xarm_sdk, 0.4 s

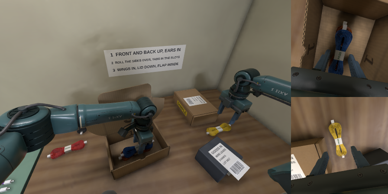R 418 -501 105, -1 0 -100, -100 -5 1, 60. L 413 -68 45, -3 17 -99, 99 16 0, 48. Base. Camera 114 -22 534, 77 -20 -60, -25 -97 0
right.set_servo_cartesian([417.6, -500.8, 105.0, 179.2, -0.1, -87.0])
right.set_gripper_position(467)
left.set_servo_cartesian([413.1, -67.9, 45.2, 179.9, -9.9, 99.2])
left.set_gripper_position(371)
base.move(0.0, 0.0, 0.0)

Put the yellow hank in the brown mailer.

right.set_servo_cartesian([417.5, -500.8, 105.1, 179.2, -0.1, -87.0])
left.set_servo_cartesian([406.9, -45.7, 121.4, 179.9, -9.1, 99.2])
base.move(0.0, -0.1, 0.0)
